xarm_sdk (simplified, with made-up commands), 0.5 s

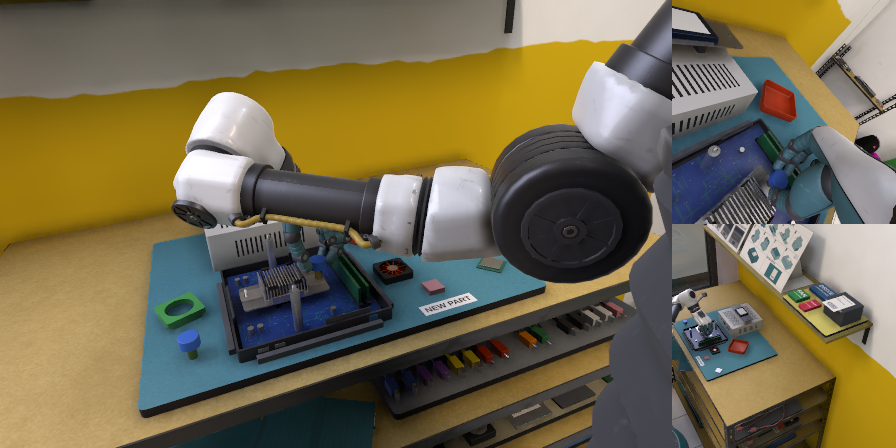R 417 -358 69, 0 0 -100, -53 -85 0, 19, tips 15 28 125, 24 62 126, 6 62 125, -10 41 66, -22 39 59. Base. Camera 233 118 356, 28 -86 -42, -96 -27 -7
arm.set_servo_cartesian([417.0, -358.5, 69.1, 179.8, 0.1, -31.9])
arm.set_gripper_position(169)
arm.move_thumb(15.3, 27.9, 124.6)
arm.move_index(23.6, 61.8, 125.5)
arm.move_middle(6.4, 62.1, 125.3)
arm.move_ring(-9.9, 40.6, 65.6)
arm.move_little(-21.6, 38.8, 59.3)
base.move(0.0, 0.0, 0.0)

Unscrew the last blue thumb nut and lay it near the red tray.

arm.set_servo_cartesian([417.9, -359.0, 68.7, 180.0, 0.0, 9.6])
arm.set_gripper_position(28)
arm.move_thumb(16.2, 44.2, 119.8)
arm.move_index(22.5, 55.3, 123.5)
arm.move_middle(6.3, 56.0, 122.4)
arm.move_ring(-9.8, 40.5, 59.6)
arm.move_little(-20.4, 39.7, 54.1)
base.move(-0.1, 0.0, 0.0)
